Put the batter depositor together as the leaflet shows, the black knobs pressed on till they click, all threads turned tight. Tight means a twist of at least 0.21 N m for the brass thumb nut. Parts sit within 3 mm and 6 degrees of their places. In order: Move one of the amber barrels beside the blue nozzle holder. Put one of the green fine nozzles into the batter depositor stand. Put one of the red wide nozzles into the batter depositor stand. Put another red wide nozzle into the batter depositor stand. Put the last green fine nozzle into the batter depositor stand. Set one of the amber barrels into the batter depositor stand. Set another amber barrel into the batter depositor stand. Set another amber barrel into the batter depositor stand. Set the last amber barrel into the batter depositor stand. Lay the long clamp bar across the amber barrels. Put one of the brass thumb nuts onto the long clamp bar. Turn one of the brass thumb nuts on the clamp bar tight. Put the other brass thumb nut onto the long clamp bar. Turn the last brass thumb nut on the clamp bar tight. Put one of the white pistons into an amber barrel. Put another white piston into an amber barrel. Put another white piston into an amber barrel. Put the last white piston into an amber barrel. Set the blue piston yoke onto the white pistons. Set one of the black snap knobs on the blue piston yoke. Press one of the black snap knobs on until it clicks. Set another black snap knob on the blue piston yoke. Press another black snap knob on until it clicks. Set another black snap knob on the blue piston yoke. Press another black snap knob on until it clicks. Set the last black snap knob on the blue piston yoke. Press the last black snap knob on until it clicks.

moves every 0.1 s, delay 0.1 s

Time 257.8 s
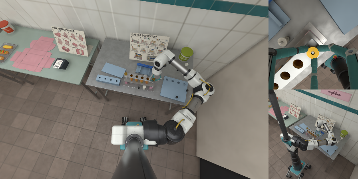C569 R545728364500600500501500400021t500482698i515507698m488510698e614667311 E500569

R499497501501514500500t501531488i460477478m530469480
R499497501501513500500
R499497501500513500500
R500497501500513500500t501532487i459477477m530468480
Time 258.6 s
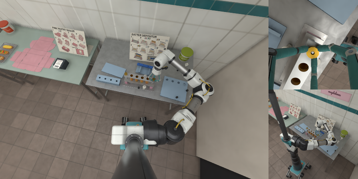C569 R545728364500600500471500404021t500481698i515507698m488510698e614668311 E500569

R500497501501513500500
R500497501501513500500t501531487m529467480
R500497501501513500500t501531487i459479477m528466480
R500497501501513500500t501531487
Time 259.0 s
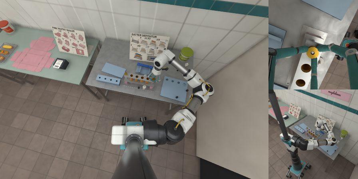C569 R545728364500600500458500409021t500481698i515507698m488510698e615668311 E500569

R500497501501513500500t501531488e503497498
R499499499500499500500t501531487
Rt501531487m528466480
Rt501532487
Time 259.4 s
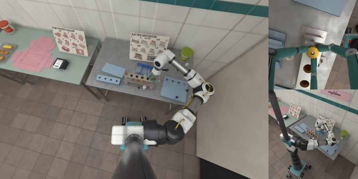C569 R545728364500600500452500413021t500481698i515507698m487509698e615668311 E500569

Rt501532487m528467480
Rt501532487i460479478
Rt501532487
R499498500500504500500t501532487
R499498500500509500500t501532487
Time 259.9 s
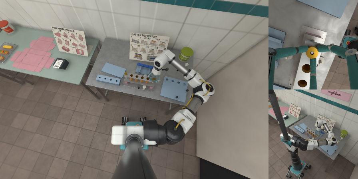C569 R545728364500600500455500411021t500480698i514507698m486508698e615667311 E500569

R499498500500513500500t501532487
R499498500501514500500t502532487
R499498500501511499500t502533488m527467481
Rt502533488
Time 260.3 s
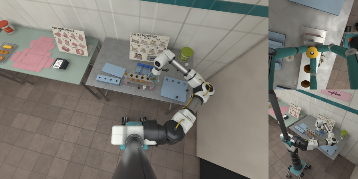C569 R545728364500600500445500417021t500480698i514507698m487508698e615668311 E500569

Rt502533487i460480478
R500499500500501500500t502533487
Rt502533487
Rt502533487
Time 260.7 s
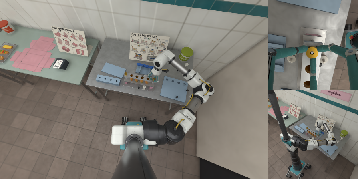C569 R545728364500600500441500419021t500480698i514506698m487508698e615668311 E500569

Rt501518494i476489490m517484491
Rt500502500i498499500m502498500
Rt500499500i501500500m499500500
Rt500498500i501500500m498499500
R499499499t500498499i500501499m498499499
Rt500498500i501501500m498499500
